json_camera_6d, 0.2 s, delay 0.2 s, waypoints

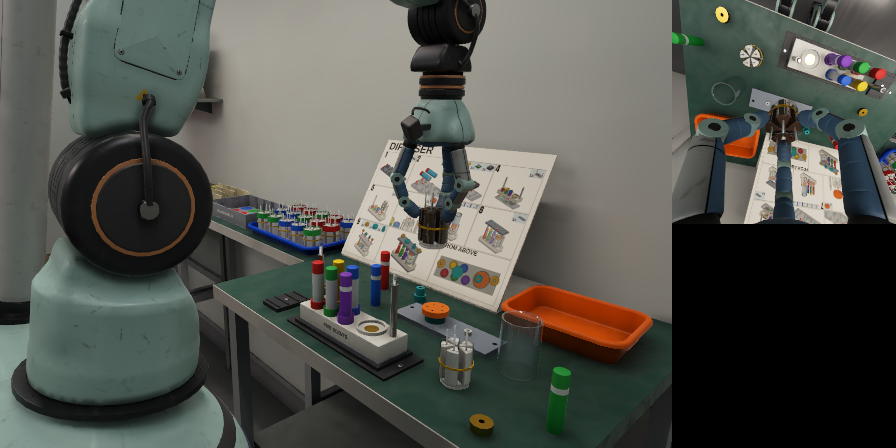R 138 -22 672, -1 97 26, -45 -23 86, 38, tips 0 -28 146, 23 13 146, -23 13 146. Base. Camera 360, 0 -97 -25
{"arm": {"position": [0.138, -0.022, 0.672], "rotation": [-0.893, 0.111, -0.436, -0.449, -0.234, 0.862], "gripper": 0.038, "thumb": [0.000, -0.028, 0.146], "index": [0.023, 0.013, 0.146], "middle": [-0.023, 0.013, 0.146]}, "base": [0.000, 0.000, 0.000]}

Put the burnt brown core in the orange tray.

{"arm": {"position": [0.242, 0.007, 0.708], "rotation": [-0.889, 0.114, -0.444, -0.459, -0.229, 0.859], "gripper": 0.024, "thumb": [0.000, -0.019, 0.143], "index": [0.011, 0.006, 0.141], "middle": [-0.010, 0.005, 0.141]}, "base": [-0.001, 0.000, 0.000]}
